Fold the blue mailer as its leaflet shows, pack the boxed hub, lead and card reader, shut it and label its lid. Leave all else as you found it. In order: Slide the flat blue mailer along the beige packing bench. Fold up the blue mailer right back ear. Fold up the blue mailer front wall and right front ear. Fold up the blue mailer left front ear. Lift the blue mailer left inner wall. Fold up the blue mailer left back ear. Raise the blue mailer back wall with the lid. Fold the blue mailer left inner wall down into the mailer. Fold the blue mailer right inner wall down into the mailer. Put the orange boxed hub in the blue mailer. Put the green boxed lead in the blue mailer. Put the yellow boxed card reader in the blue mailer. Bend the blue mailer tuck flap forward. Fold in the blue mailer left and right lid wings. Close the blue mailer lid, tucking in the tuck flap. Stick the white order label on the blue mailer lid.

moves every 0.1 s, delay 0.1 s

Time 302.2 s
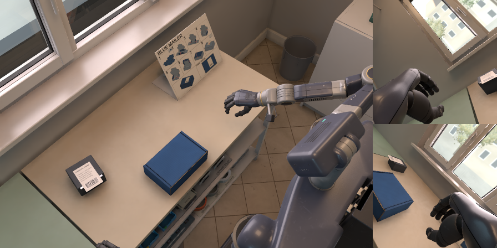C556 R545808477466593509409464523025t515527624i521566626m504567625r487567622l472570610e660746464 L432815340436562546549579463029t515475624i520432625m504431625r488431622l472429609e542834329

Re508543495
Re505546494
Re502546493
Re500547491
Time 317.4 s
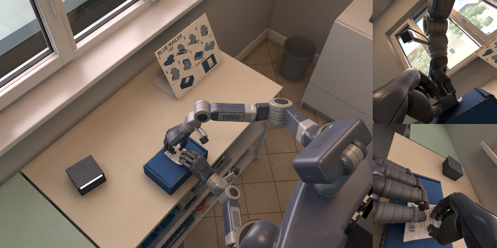C556 R489842452503600502405504469013t514534623i521562624m504564624r487567622l472570610e588793466 L498835440433543560532590471021t515474624i521438625m504438625r488438622l472436609e543834323

L504499496t501497499
Rt501494502m500502501 L505499496t500496500
L509498493t500495500
L514498489
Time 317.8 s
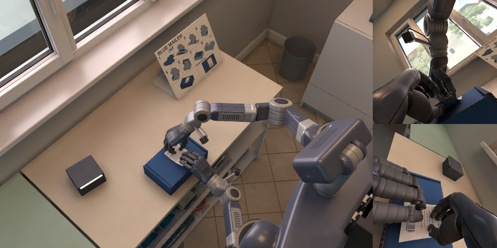C556 R489842452504600502405504469014t514534623i521562624m505564624r487567622l472570610e588793466 L499836439433543560532590471022t516474625i521438625m504438625r488437622l472436609e544834321

L515498487t500494499
L515498487t500496499
L512500488
L510500490t499499500
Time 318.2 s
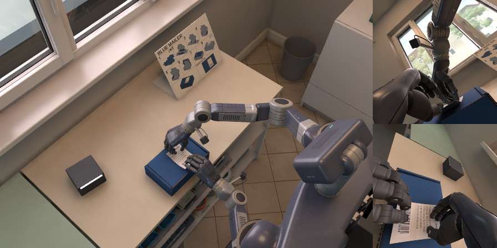C556 R489842452503600501405504469017t515530624i521561624m505563624r487567622l472570610e588793466 L505835434433543560532590471017t516469624i521438625m504438625r488437622l472436609e549833317

L506500494
hold
hold
L500500500
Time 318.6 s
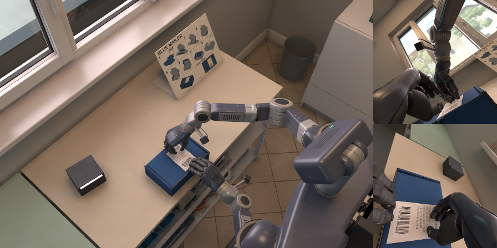C556 R489842452504600501405504469017t515530624i521561624m505563623r487567622l472570610e588793466 L508835432433543560532590471016t515469624i521438625m504438625r488437622l472436609e551833314

hold
hold
hold
L500501500
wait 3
R502498501 L494497493498500498500t500502500i500498500m500498500r500498500l500498500
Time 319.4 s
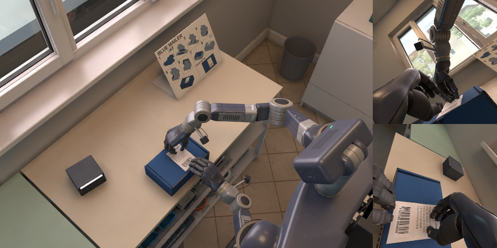C556 R489842452504600501405504469017t515530624i521561624m505563623r487567622l472570610e588793466 L508835432433543560532590471016t515469624i521438625m504438625r488437622l472436609e551833315

R503489500 L488493486497500496500t500503500i500497500m500497500r500497500l500496500
R508488493t500498500i500504501m499502501 L486490483497500496500i500497500m500497500r500497500
R516494486 L487489483497500496500t500503500i500497500m500497500r500497500l500496500
R519499483500501500500i500501500e515505503 L487488484496500496500
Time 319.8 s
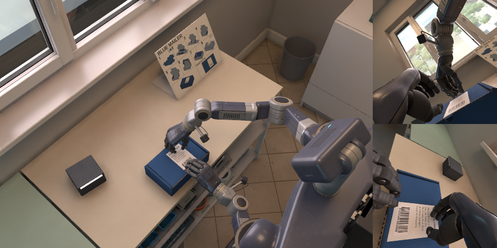C556 R490839451505600502405505469022t515528624i521566625m504566625r487567622l472570610e589792467 L504833427435549558536587468021t515471624i521435625m504435625r488435622l472433609e557832310

R517501484e514504503 L486487486496500496500t500504500i500497500m500497500r500497500l500497500
R510508490e508505500 L485487489496500496500
R504514496 L484487489497500496500t501504500i500496500m500496500r500496500l500497500
R501511499 L484486489497500496500
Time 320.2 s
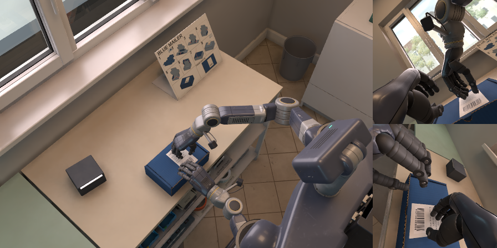C556 R497840445504600502405505470024t515528624i521567625m504566625r487567622l472570610e595795468 L498828421438556555542583462028t514475624i521432625m504432625r488431622l472429609e564830308

R501504500 L485486490496500496500t500503500i500497500m500497500r500497500l500497500
R501496500i500501501 L485485490496500497500i500498500m500498500
R502489499i500501501m501501501 L484485490497500497500t500503500i500497500m500497500r500497500l500497500
R506489493 L484486490497500496500
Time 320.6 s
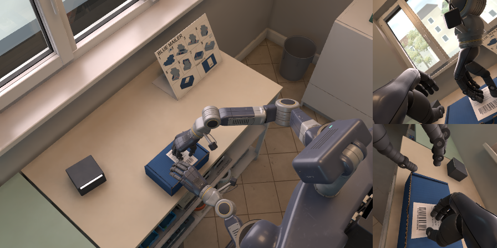C556 R497841445505600502405505470024t515528624i521567625m504566625r487567622l472570610e595795468 L491822417442562552546578458035t515478624i521428625m504428625r488428622l472426609e566830310

R513495488 L485485490496501496500t500504500i500497500m500497500r500497500l500496500
R516500485 L486485491496501496500
R515502486 L488487492497500496500
R509508491e506504499 L493493495498500498500
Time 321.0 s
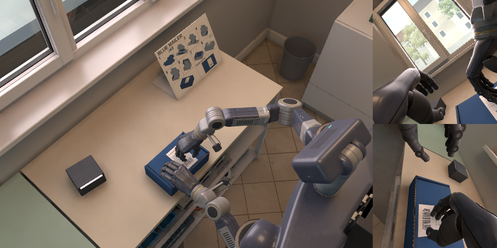C556 R502839441505600502405505470024t515528624i521567626m505567626r487567622l472570610e598796468 L484816413446568549551573454042t515482624i521425625m504425625r488425622l472422609e560832312

R503513497e503504498 L498497498
R501510499e501503498
R501501500t500499500m499501500 L500500499
R502484500
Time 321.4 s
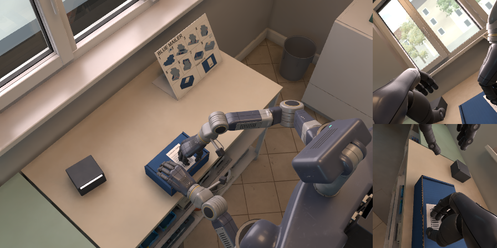C556 R504842439504600501405504470023t515528624i521566625m505566625r487567622l472570610e600798467 L482814411448570548552571452043t515482624i521425625m504425625r488424622l472421609e558832314

R503465502t500496500i500504500m499504500r500503500l500503500
R509461505500502502500t500497500m500503500
R517468509500504504500t500496500i500504500m500504500r500504500l500504500e519492508
R523475513499506506500t500496500i500503500m500504500r500504500l500504500e531499505
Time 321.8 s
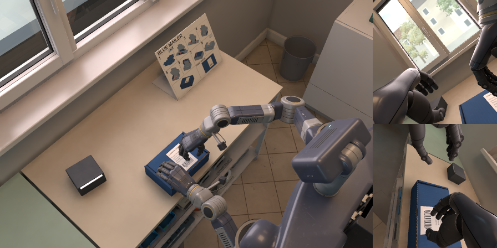C556 R506831440503600502404504471030t515524624i521569626m504569625r487569622l472572610e601794470 L482814411448570548552571452043t515482624i521425625m504425625r488424622l472421609e558832314

R526480516499508508500t500496500i500503500r500504500e538506499
R528484517498509509500t500495500i500504500m500504500r500505500l500504500e542511494
R529485517498509509500
R528485517499509509500t500495500i500505500m500505500r500505500l500505500
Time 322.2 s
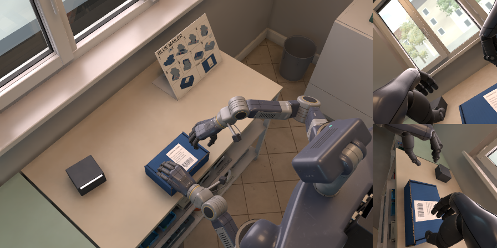C556 R516822447492600500402492482039t515520624i521574626m504574625r487574622l472576610e617796470 L482814411448570548552571452043t515482624i521425625m504425625r488424622l472421609e558832314

R528485517499509508500t500497500r500503500
R528486517499509508500t500494500i500506500m500506500r500505500l500506500
R526487516499509508500
R516492509499505505500
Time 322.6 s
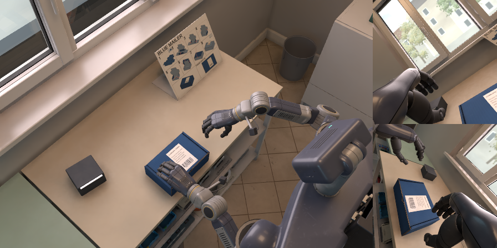C556 R529814456477597500403477498052t515514624i521580626m503580625r487581622l472583610e638804460 L482814411448570548552571452043t515482624i521425625m504425625r488424622l472421609e558832314

R506497502
R500500499500500500500
hold
hold
